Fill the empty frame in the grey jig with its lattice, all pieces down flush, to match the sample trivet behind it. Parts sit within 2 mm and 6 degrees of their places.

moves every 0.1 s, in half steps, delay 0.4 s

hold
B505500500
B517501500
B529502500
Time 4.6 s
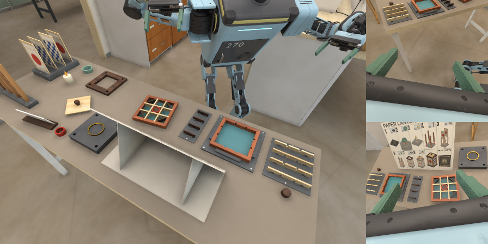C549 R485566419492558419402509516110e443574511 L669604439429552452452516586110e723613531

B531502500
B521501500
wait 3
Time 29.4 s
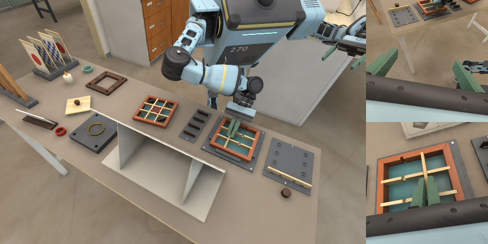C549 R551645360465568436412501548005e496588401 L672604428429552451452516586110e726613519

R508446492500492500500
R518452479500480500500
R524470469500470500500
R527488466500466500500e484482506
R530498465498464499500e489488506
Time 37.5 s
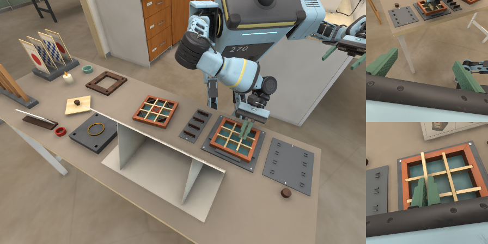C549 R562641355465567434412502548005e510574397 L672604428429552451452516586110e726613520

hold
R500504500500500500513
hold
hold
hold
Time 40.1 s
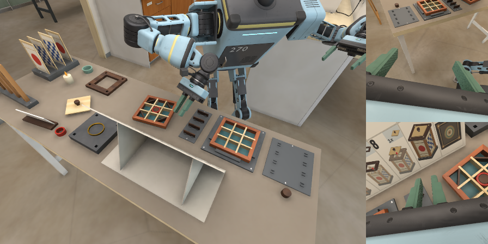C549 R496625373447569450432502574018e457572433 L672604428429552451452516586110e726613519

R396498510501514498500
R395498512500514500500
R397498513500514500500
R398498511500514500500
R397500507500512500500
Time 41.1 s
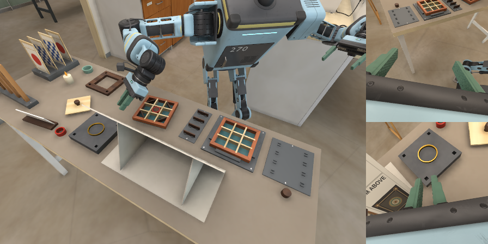C549 R439624380437570466453501588018e443589470 L672604428429552451452516586110e726613519

R404514477500510500500
R404514475500510500500
R415514475499510502500
R429518479499508502500
R454522485
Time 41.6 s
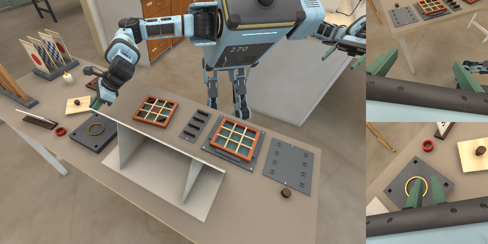C549 R410627377434571475464500593018e443587468 L672604428429552451452516586110e726613519

R477524492500502500500
R493516497
R499506497
hold
hold
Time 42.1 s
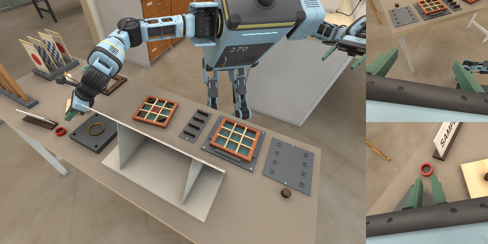C549 R389632371432571480472500596018e445584457 L672604428429552452452516586110e726613519

R493506495500500500540
R484514491
R475522487
R471524488497500501500
R470526489
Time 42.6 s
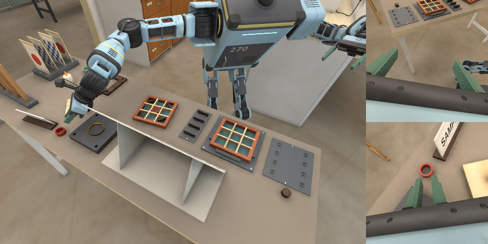C549 R388634371432571481472500596018e446584455 L672604428429552452452516586110e726613519

R472526490500500500500
R473524491
R475522492
R481518494
R486514496
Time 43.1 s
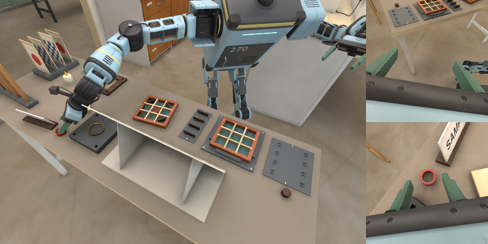C549 R380640368432571480472501596058e448585449 L672604428429552451452516586110e726613519

hold
hold
hold
hold
R498500499499500502460
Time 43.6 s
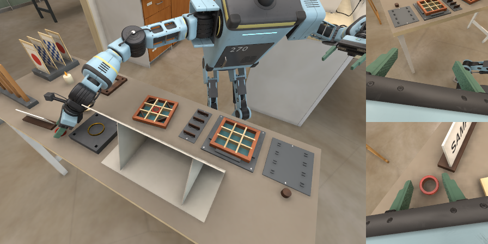C549 R375646366432571481473500596058e452587440 L672604428429552452452516586110e726613519

R498500499499500502460
R500500500500500500460
R502500501500500500462
R500496500
R500474500501500498500
R502446501
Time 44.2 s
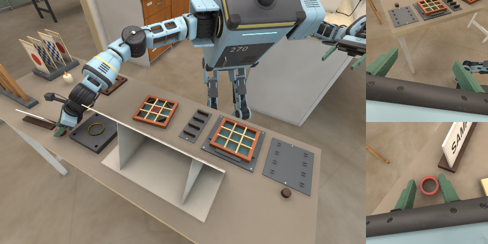C549 R375646366432570480472500596038e452587440 L672604428429552452452516586110e726613519

R504422502
R510412502500498500500
R536436507500490500500
R562466513500484500500
R580484516500480500500
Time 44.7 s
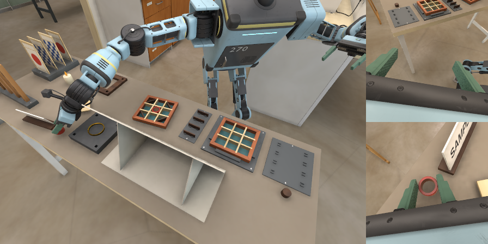C549 R375642366432571480472500596038e451585442 L671604428429552452452516586110e726613519

R595494516500476500500
R603502518501474498500
R606506517501474498500e491524561 Le500500500
R607504513501472498500
R609504509501470498500
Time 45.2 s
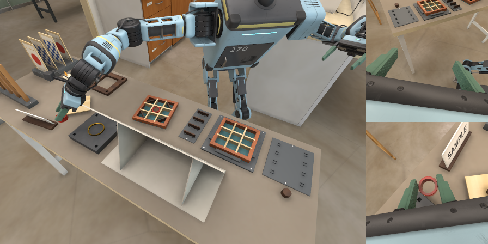C549 R387624369434570473462500593038e445584458 L672604428429552452452516586110e726613519

R609506505501470498500
R611504499501470498500
R613504496501468498500e501508513
R613506494501466498500e501508503
R612504491501466498500e500498494
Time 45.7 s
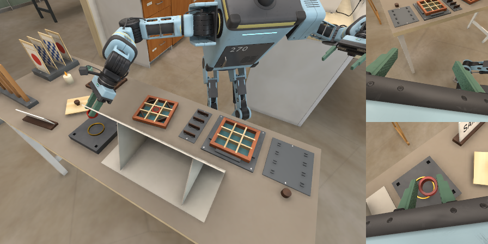C549 R416624373443570457440500580038e443589474 L672604428429552452452516586110e726613519

R612502491501468498500e500496489
R612500491500468500500e501498483
R612502493500468500500
R612504491501468498500
R611500488501468498500
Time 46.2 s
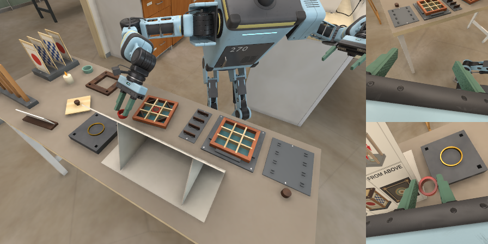C549 R446624372459570442419500559038e442590477 L672604428429552452452516586110e726613519

R610500481500466500500
R608500472500466500500
R606500469501466498500
R608500470501468498500
R608500476500468500500
